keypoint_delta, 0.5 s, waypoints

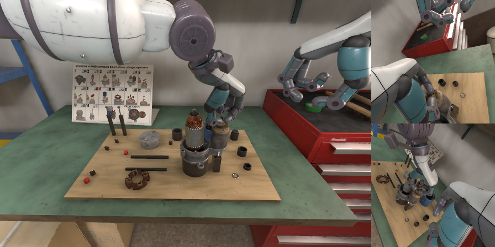R 248 139 309, 0 100 0, -52 0 86, 7, tips 24 39 134, 26 78 136, 9 54 93. L 99 238 394, -7 100 0, -81 -5 -58, 0, tips 24 -44 133, 27 -73 136, 9 -54 93. Base. Camera 436, 0 52 86, 100 0 0

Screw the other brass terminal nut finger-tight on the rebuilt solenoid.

R500500500t500500500i500500500m500500500 L503502500490499512506501488t501494496i501509496m500501496 B500500500
